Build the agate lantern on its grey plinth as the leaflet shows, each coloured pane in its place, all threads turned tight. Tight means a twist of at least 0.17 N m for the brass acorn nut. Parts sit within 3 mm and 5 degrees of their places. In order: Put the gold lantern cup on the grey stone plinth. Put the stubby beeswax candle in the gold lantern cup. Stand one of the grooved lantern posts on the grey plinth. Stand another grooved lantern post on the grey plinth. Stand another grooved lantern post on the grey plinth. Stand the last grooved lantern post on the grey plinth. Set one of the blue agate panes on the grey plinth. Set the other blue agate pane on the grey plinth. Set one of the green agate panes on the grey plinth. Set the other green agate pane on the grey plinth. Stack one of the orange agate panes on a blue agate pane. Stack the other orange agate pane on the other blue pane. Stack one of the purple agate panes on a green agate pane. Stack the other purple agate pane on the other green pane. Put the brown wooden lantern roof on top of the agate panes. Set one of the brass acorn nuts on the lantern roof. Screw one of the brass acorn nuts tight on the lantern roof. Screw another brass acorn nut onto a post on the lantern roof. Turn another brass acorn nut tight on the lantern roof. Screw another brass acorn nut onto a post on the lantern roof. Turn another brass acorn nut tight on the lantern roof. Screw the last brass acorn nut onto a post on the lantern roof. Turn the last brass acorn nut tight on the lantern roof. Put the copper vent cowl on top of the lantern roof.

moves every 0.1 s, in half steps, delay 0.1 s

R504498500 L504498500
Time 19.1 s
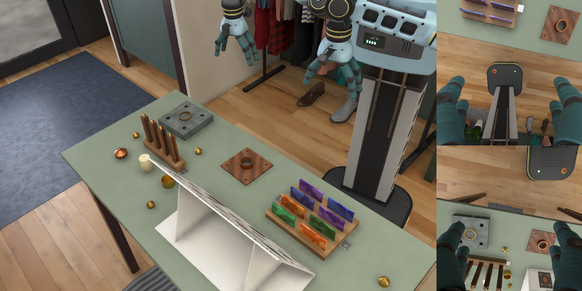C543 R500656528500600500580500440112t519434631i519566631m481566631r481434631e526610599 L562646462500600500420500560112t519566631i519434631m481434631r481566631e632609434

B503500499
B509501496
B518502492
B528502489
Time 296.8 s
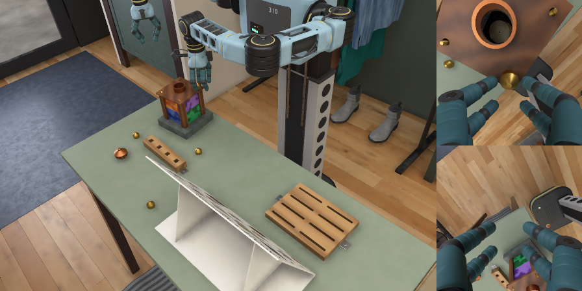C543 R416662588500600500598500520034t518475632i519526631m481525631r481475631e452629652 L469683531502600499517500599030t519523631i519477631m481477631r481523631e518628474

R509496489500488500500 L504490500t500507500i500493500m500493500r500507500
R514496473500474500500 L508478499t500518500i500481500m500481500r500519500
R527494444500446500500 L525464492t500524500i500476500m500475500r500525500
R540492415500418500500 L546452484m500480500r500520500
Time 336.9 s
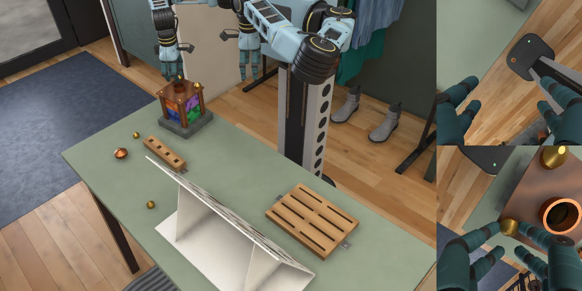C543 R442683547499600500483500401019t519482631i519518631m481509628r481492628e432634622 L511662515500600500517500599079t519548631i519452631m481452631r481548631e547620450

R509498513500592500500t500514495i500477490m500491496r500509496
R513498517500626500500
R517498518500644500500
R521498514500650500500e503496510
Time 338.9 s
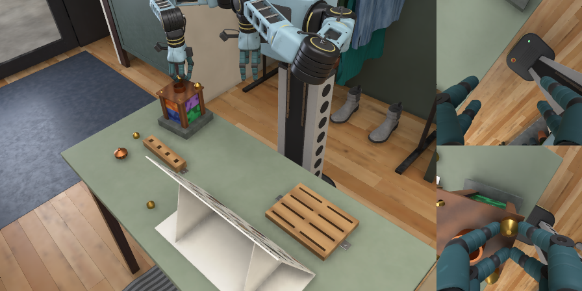C543 R451683545502600500526500596020t519482631i519518631m481506627r481494627e431635619 L511662515500600500517500599079t519548631i519452631m481452631r481548631e547620450

R500498524500348500500t500496500i500503500m500504500r500496500
R496498524500342500500m500503500r500497500
R490498521500340500500t500499500m500505501r500494501
R484498517500340500500m500508503r500492503
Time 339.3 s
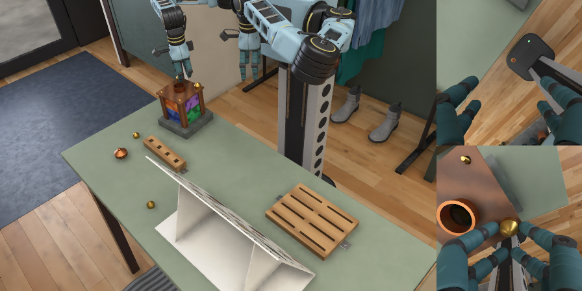C543 R450683548501600501457500590026t519478631i519521631m481510627r481491627e432634622 L511662515500600500517500599079t519548631i519452631m481452631r481548631e547620450

R483500515500340500500m500509503r500491503
R479500508500340500500m500508503r500493503e503494506
R480498504500340500500r500495502
R478498498500338500500m500503501
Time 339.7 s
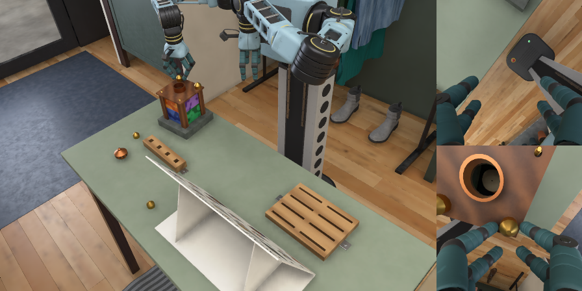C543 R447683551501600501403500524027t519478631i519521631m481518630r481482630e433634625 L511662515500600500517500599079t519548631i519452631m481452631r481548631e547620450

R480498494500338502500r500498501
R481500488500340502500r500498500
R485500485500342502500m500501500
R490500481500346500500r500499500
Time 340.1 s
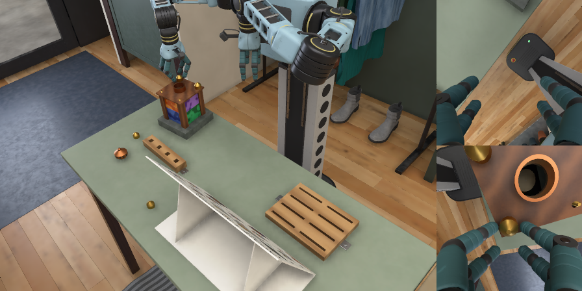C543 R443683550499600501421500439027t519478631i519521631m481521631r481479631e433634625 L511662515500600500517500599079t519548631i519452631m481452631r481548631e547620450

R494500481500360500500
R497498486500400500500e495496486
R501498492
hold
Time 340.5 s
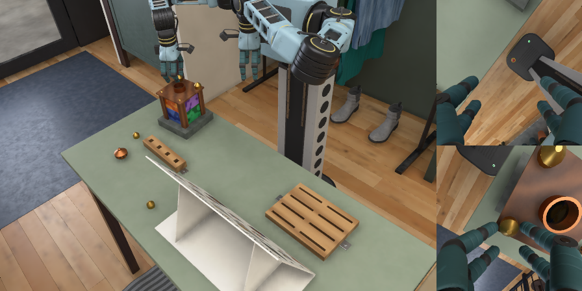C543 R442683547499600500486500401027t519478631i519521631m481521631r481478631e432635622 L511662515500600500517500599079t519548631i519452631m481452631r481548631e547620450

hold
hold
hold
Rt500505500i500494499m500496500r500505500
hold
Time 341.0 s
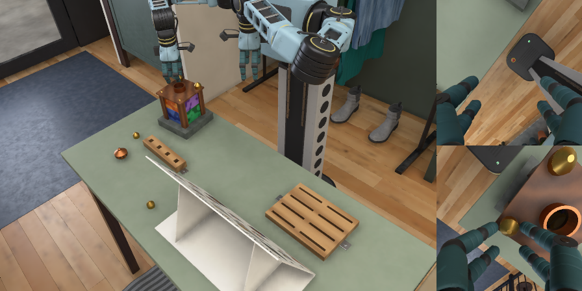C543 R442683546499600500496500400027t519478631i519521631m481521631r481478631e432634622 L511662515500600500517500599079t519548631i519452631m481452631r481548631e547620450

Rt500505500i500494500m500496500r500505500
Rt500499500i500500499m500496500r500504500
Rt500504499i500495498m500496499r500504499
Rt500509497i500486495m500489496r500511496
Rt500515495i500479492m500483493r500517492
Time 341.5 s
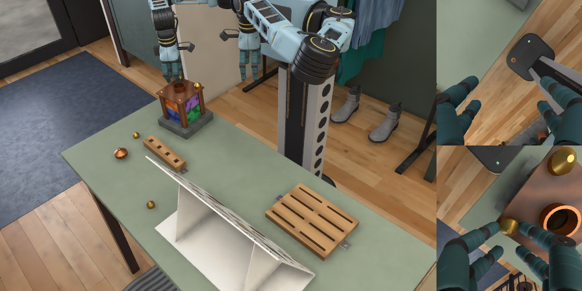C543 R442683546499600500496500400023t519481631i519519631m481516631r481485631e432634622 L511662515500600500517500599079t519548631i519452631m481452631r481548631e547620450

Rt500514494i500478491m500484492r500517492
R502498500500506502500t500515494i500477490m500488494
R503498506500540502500m500491496
R507498513500580500500r500509496
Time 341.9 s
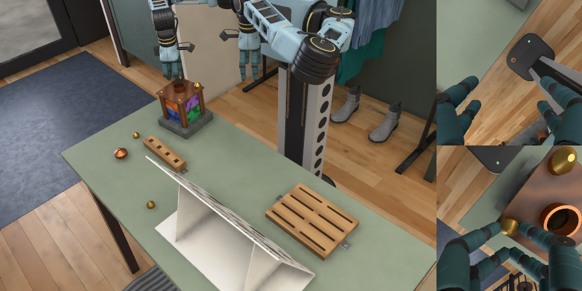C543 R442683547498600500493500400019t519483631i519518631m481506627r481494627e432634622 L511662515500600500517500599079t519548631i519452631m481452631r481548631e547620450

R509498517500610500500
R513498517500624500500
R515498515500628500500
R517498514500630500500
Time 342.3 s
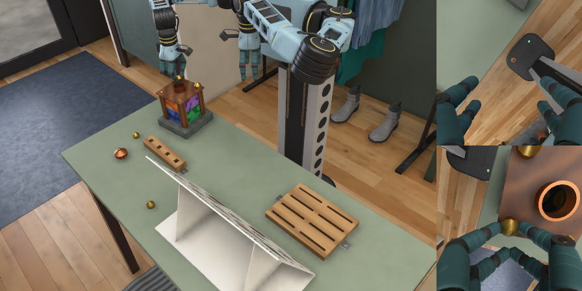C543 R442683549498600501447500415019t518483631i519518631m481506627r481495627e433634624 L511662515500600500517500599079t519548631i519452631m481452631r481548631e547620450

R519498510500632500500
R521498508500626500500e500492504
R516498505500592500500e502494504
R510498503
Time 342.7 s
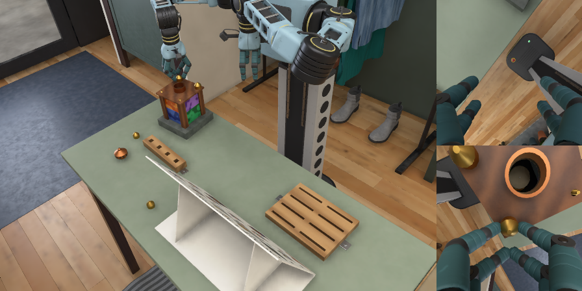C543 R445683551499600502402500479019t518483631i519518631m481506627r481495627e433634625 L511662515500600500517500599079t519548631i519452631m481452631r481548631e547620450

R506498501500522500500
hold
hold
hold
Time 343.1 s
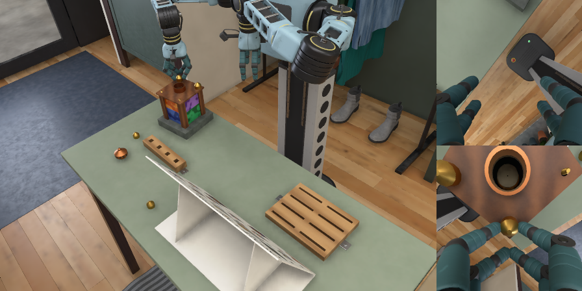C543 R446683551500600502400500494019t518483631i519518631m481506627r481495627e433634625 L511662515500600500517500599079t519548631i519452631m481452631r481548631e547619450

R506498501500528500500
R510498501500556500500
R512498499500568500500
R512498499500564500500
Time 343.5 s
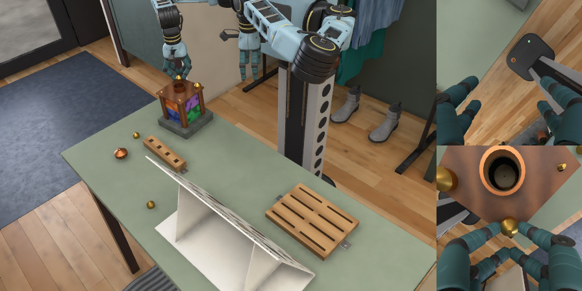C543 R447683551500600502400500506019t518483631i519518631m481506627r481495627e433634625 L511662515500600500517500599079t519548631i519452631m481452631r481548631e547619450

R510498499500550500500
R508498499498534500500
R506498501498520500500
R504498500
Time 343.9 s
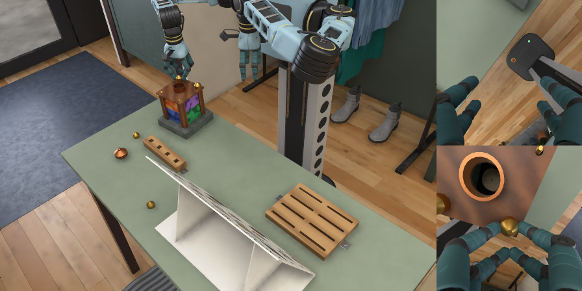C543 R448683550501600502407500536019t518483631i519518631m481506627r481495627e433634624 L511662515500600500517500599079t519548631i519452631m481452631r481548631e547619450

hold
hold
hold
R506498499500530500500
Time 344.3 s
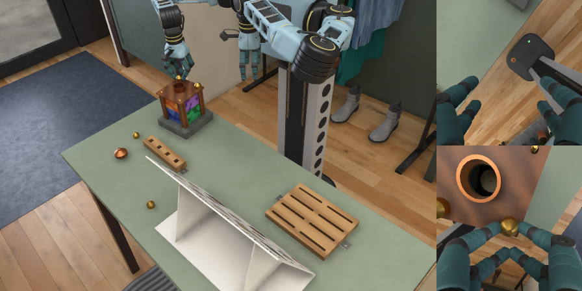C543 R448683550501600501408500540019t518483631i519518631m481506627r481495627e433634624 L511662515500600500517500599079t519548631i519452631m481452631r481548631e547619450

R510498497500556500500
R510498495500568500500
R510498495500564500500
R509498495500550500500
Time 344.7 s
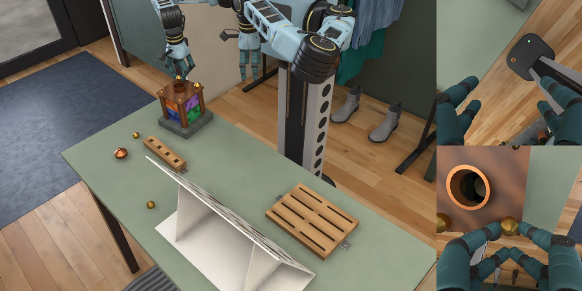C543 R449683550501600501422500563019t518483631i519518631m481506627r481495627e433635624 L511662515500600500517500599079t519548631i519452631m481452631r481548631e547619450

R506498497500536500500
hold
hold
hold
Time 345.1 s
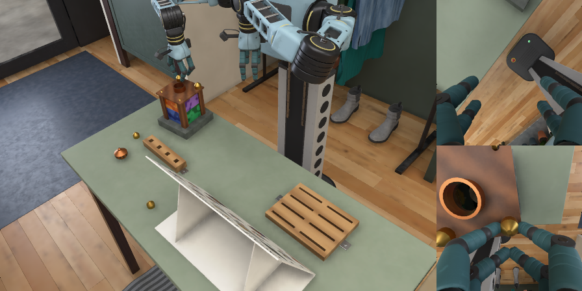C543 R450683549502600501436500577019t518483631i519518631m481506627r481495627e433635623 L511662515500600500517500599079t519548631i519452631m481452631r481548631e547619450

hold
hold
R504498496500530500500
R507498493500556500500
R507498491500568500500e497498488
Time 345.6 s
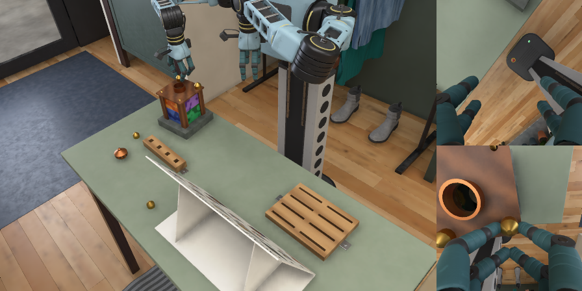C543 R450683549502600501439500579019t518483631i519518631m481506627r481495627e433635623 L511662515500600500517500599079t519548631i519452631m481452631r481548631e547619450

R507498491500564502500e495492491
R505498492500550502500e497496490
R504498496500536500500
R504498498500520500500
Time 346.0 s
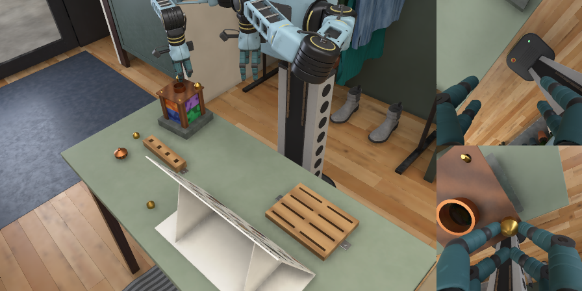C543 R451683548502600500470500595019t518483631i519518631m481506627r481495627e432635621 L511662515500600500517500599079t519548631i519452631m481452631r481548631e547619450

hold
hold
hold
hold
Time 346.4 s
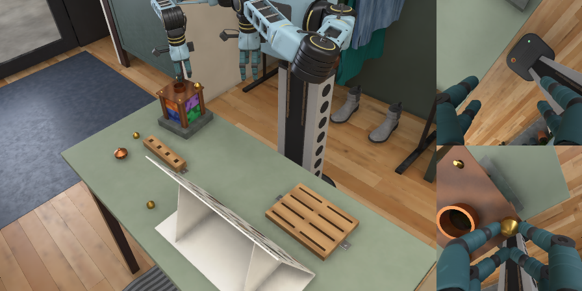C543 R451683547502600500478500598019t518483631i519518631m481506627r481495627e432635621 L511662515500600500517500599079t519548631i519452631m481452631r481548631e547619450

R502498496500530500500
R503498492500556500500
R503498488500568500500
R503498490500564500500
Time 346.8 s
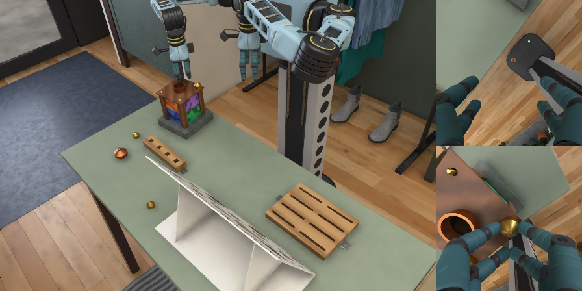C543 R451683546502600500495500600019t518483631i519518631m481506627r481495627e432635621 L511662515500600500517500599079t519548631i519452631m481452631r481548631e547619450

R501498492500550500500
R501498494500536500500
hold
R502498498500510502500
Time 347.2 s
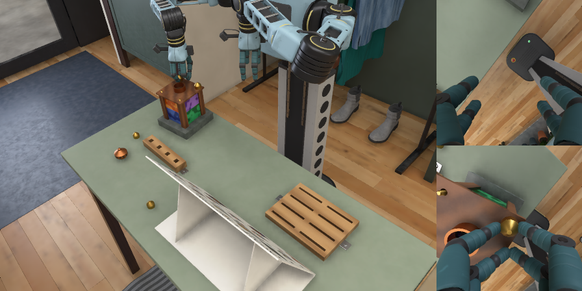C543 R451683545502600500523500597019t518483631i519518631m481506627r481495627e432636619 L511662515500600500517500599079t519548631i519452631m481452631r481548631e547619450

hold
hold
hold
hold
R502498498500518500500
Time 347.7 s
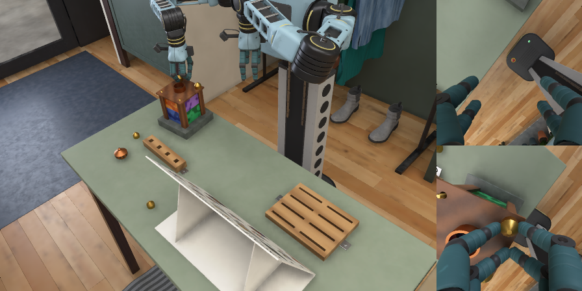C543 R451684545502600500525500597019t518483631i519518631m481506627r481495627e431636619 L511662515500600500517500599079t519548631i519452631m481452631r481548631e547619450

R502498496500532500500
R500498496500536500500
R500498498500530500500
R502496498
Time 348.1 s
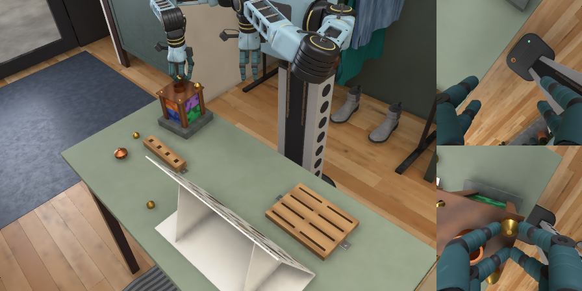C543 R451684544502600500539500592019t518483631i519518631m481506627r481495627e431636619 L511662515500600500517500599079t519548631i519452631m481452631r481548631e547619450

hold
Ri499477490
hold
hold
hold
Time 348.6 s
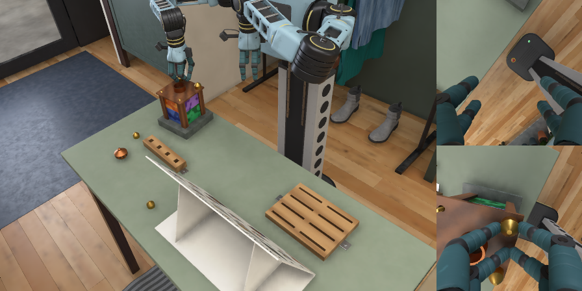C543 R451683544502600499544500590020t518482631i519518631m481507627r481494627e431636618 L511662515500600500517500599079t519548631i519452631m481452631r481548631e547619450

Ri499477490
Ri499477490
Ri499477490
Ri499477490
Ri499477490
Ri499477490
Ri499477490
Ri499477490
Rt500511497i499482493m500493497r500507497
Rt500504499i500494498m500498499r500502499
Rt500499500i500501500m500501500r500499500
Rt500497500i500503500m500503500r500497500
Rt500495500i500505500m500505500r500495500
Rt500495500i500505500m500510502r500489502
R502498502t500497500i500503500m500511503r500488503
Rt500499500i500501500m500510503r500489503
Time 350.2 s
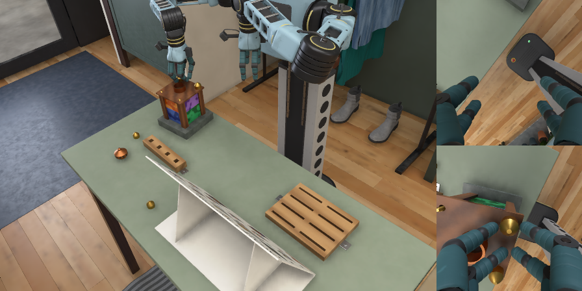C543 R451683544502600499544500590029t518478631i519523631m481511628r481489628e431636618 L511662515500600500517500599079t519548631i519452631m481452631r481548631e547619450

R502498502500494500500t500501500i500499500m500507502
R505498509500452500500r500496501
R507498515500404500500m500501501r500499501e501490512
R504498520500366500500t500504499i500494499m500494499r500506499
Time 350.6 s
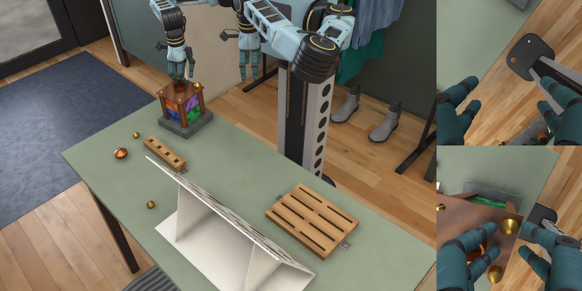C543 R451683545502600500538500592030t518477631i519523631m481521631r481479631e431636619 L511662515500600500517500599079t519548631i519452631m481452631r481548631e547619450

R500498524500348500500t500501500i500499500m500500501r500500501
R496498524500342500500m500501500r500499500
R492498521500340500500
R486500519500340500500
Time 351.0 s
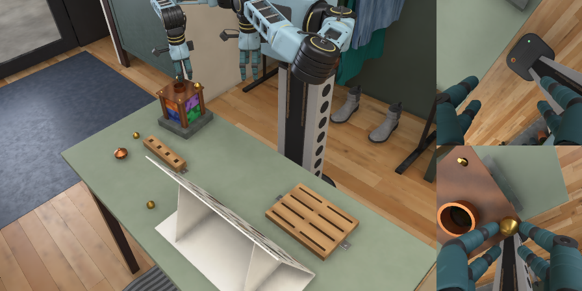C543 R450683548502600501462500593026t518479631i519521631m481520631r481480631e432635622 L511662515500600500517500599079t519548631i519452631m481452631r481548631e547620450

R483500515500340500500
R479500510500340500500e505496514
R480500504500348500500e503496510
R486500503500388500500e502494504
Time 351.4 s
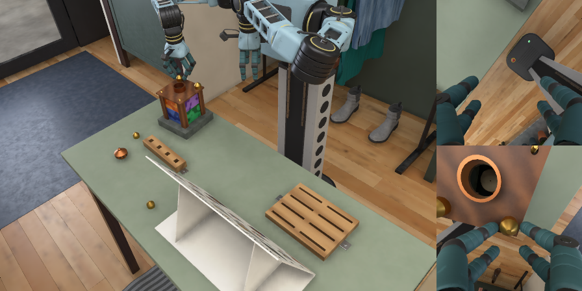C543 R448683551501600502404500529027t518479631i519522631m481521631r481479631e433635624 L511662515500600500517500599079t519548631i519452631m481452631r481548631e547620450

hold
hold
hold
hold
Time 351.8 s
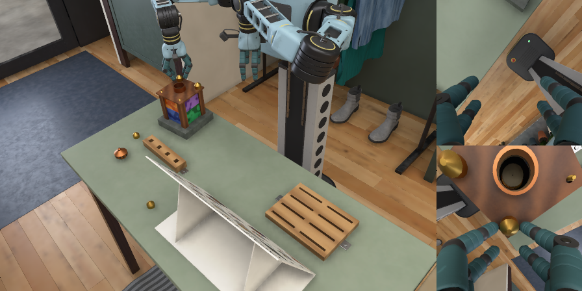C543 R446683551500600502402500481027t518479631i519522631m481521631r481478631e434634625 L511662515500600500517500599079t519548631i519452631m481452631r481548631e547619450

hold
Rt500505500i500495500m500495500r500505500
hold
Rt500505500i500495500m500495500
Rt500501500i500499500m500498500
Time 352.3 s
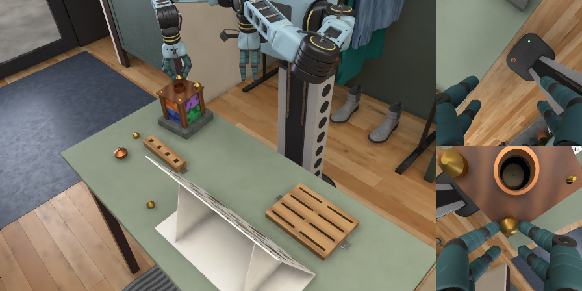C543 R445683551500600502402500480022t518481631i519520631m481519631r481481631e434634625 L511662515500600500517500599079t519548631i519452631m481452631r481548631e547619450

Rt500506498i500491497m500493498r500507498
Rt500511495i500483493m500486494r500514494
R504498500500506500500t500515494i500477490m500481491r500519491
R510498499500548500500i500478491r500514493
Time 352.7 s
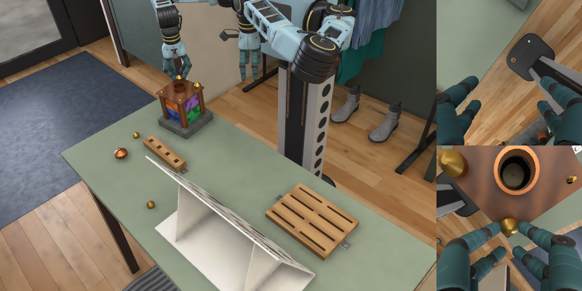C543 R446683551500600502402500481019t518483631i519518631m481509628r481491628e434634625 L511662515500600500517500599079t519548631i519452631m481452631r481548631e547619450

R516496499500586502500t500514495i500478491m500490496r500509496
R516496499500582502500m500491496
R510496499500552500500
R506496501498524500500
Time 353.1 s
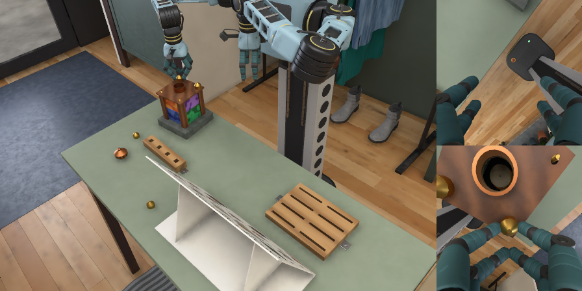C543 R447683551500600502402500520018t518483631i519518631m481505627r481494627e433634625 L511662515500600500517500599079t519548631i519452631m481452631r481548631e547619450

hold
hold
hold
Rt501517493i500475488m500488493r500513493
Rt501524488i500465480m500479486r500522486
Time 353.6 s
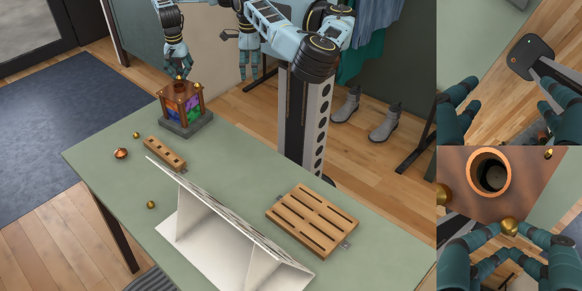C543 R448683551501600501403500523018t518483631i519517631m481505627r481494627e434634625 L511662515500600500517500599079t519548631i519452631m481452631r481548631e547619450

R502496500500504500500t501525488i500464479m500478485r500523485
R506496499500522500500i500464478m500477485r500523485
R508496497500542500500
R510496497500552500500
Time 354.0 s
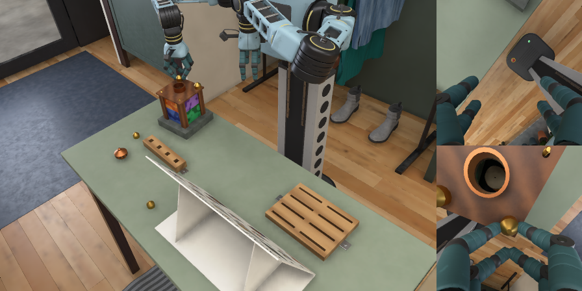C543 R448683551501600502404500529017t518484630i519517631m481505627r481495627e433634625 L511662515500600500517500599079t519548631i519452631m481452631r481548631e547619450

R510496497500550502500
R508496497500540502500
R506496499500528500500
hold
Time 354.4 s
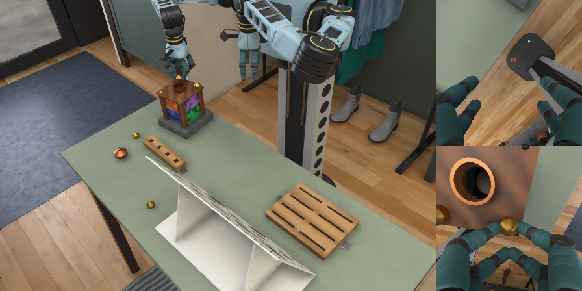C543 R449683550501600502415500552017t518484630i519517631m481505627r481495627e433635624 L511662515500600500517500599079t519548631i519452631m481452631r481548631e547619450

R504496500498508500500
hold
hold
hold
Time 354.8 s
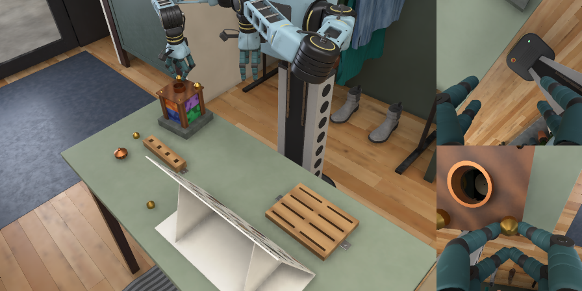C543 R449684550501600501417500556017t518484630i519517631m481505627r481495627e433635624 L511662515500600500517500599079t519548631i519452631m481452631r481548631e547619450

R504496498500512500500
R504496498500520500500
R504496498500522500500
R504496498500518500500
hold
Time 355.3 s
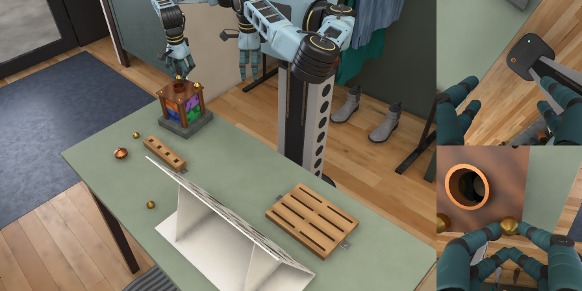C543 R449684550501600502421500562017t518484630i519517631m481505627r481495627e433635624 L511662515500600500517500599079t519548631i519452631m481452631r481548631e547619450

hold
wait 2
R502494500t501519492i499472486m500482490r500518490
R502492500t500507498i500490497m500494497r500506497
Rt500499500i500501500m500501500r500499500
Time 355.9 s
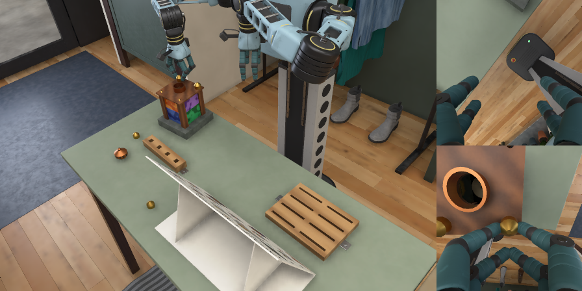C543 R449684550502600502424500565017t518483630i519517631m481505627r481495627e433635623 L511662515500600500517500599079t519548631i519452631m481452631r481548631e547619450

Rt500497500i500503500m500503500r500497500
Rt500496499i500505499m500505500r500495500
Rt501495499i500505499m500510502r500490502
Rt501496500i500503500m500512503r500488503
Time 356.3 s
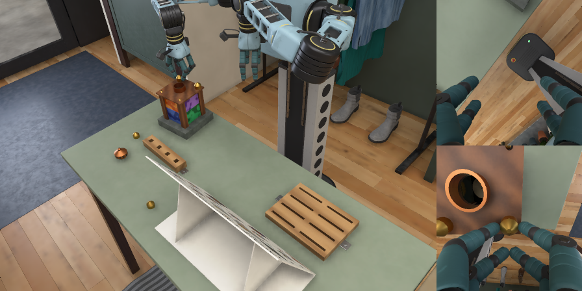C543 R449683550502600502424500565024t518480631i519520631m481508627r481492627e433635623 L511662515500600500517500599079t519548631i519452631m481452631r481548631e547619450

Rt501499500i500501500m500511503r500489503
hold
Rt500501500m500504501r500496501
Rm500503501r500497501
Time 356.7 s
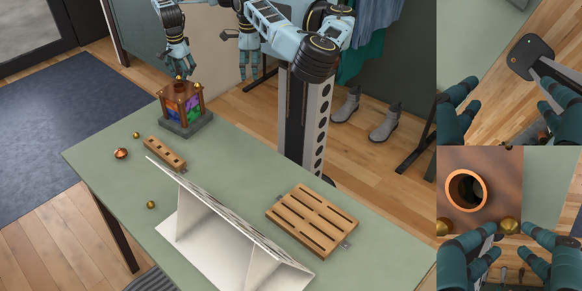C543 R449683550502600501424500565030t519477630i519523631m481520630r481480630e433635623 L511662515500600500517500599079t519548631i519452631m481452631r481548631e547619450

Rt500500501
hold
R502500500
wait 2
R504484500t500498500i500502500m500503500r500497500
R500468500
